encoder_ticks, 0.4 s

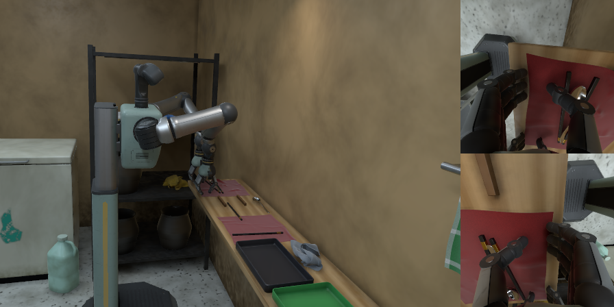R joints 109 5 -117 113 -59 10 15, 390 17 18, -4 0 -100, -100 -2 4, 30, tips 0 -24 144, 23 23 146, 0 23 146, -23 23 146. L joints 111 42 -124 130 -65 1 -6, 391 199 18, -2 -1 -100, 100 1 -2, 32, tips 0 25 144, 23 -25 147, 0 -25 147, -23 -24 146. Torso joints 708. Base. Camera -90 -1903 691, 29 93 -23, 96 -29 6
3287,2100,718,3333,1377,2160,2218,30,0,-24,144,23,23,146,0,23,146,-23,23,146,3313,2526,633,3526,1310,2059,1980,32,0,25,144,23,-25,147,0,-25,147,-23,-24,146,708,0,0,2048

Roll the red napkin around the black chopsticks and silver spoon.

3286,2101,718,3332,1377,2162,2217,16,0,-15,142,23,18,145,0,18,145,-23,18,145,3310,2525,632,3524,1311,2061,1977,24,0,22,144,23,-21,146,0,-21,146,-23,-21,146,707,0,0,2048
